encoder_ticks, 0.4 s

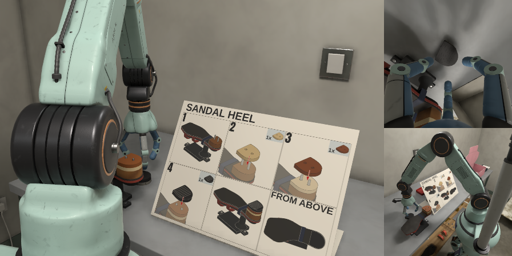R joints -10 31 109 -2 36 101, 459 85 74, -1 -1 -100, 2 -100 1, 64, tips 0 -40 147, 35 20 146, -35 20 146. Torso joints 309. Base. Camera -429 -278 497, 92 22 -32, 24 -97 1
1929,2401,3286,2024,2452,3200,64,0,-40,147,35,20,146,-35,20,146,309,0,0,2048

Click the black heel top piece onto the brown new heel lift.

1926,2419,3280,2025,2435,3204,64,0,-40,147,34,21,146,-35,21,146,309,0,0,2048
